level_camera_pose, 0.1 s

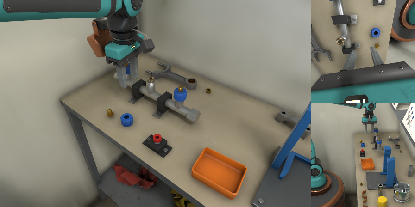R -81 356 514, 0 100 0, -51 0 -86, 42. Camera 478, 0 66 75, 100 1 0
R480589379500600500449500414042

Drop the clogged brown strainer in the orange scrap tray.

R493589385500600500449500414042
